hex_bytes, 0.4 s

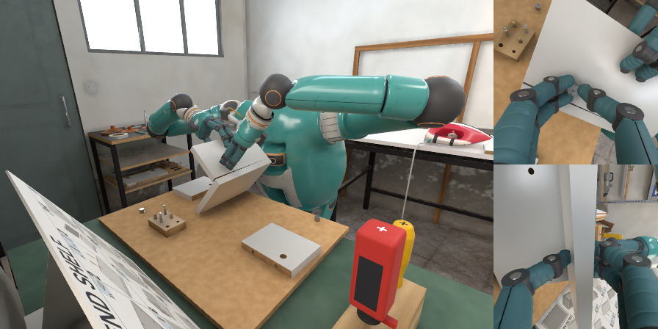R -67 197 742, 65 50 -58, 37 -87 -33, 11, tips 0 -12 142, 12 17 147, -12 16 147. L -52 212 664, -48 77 43, 36 -27 89, 4, tips 0 11 146, 12 -9 147, -12 -10 147. Base. Camera 391, -1 32 95, 100 3 0

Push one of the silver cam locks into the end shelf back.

800800800800800800FFF8007F980C8007F37EE8007F07FD8017FB801800800800FFF8008008008008008008007F4807800800800
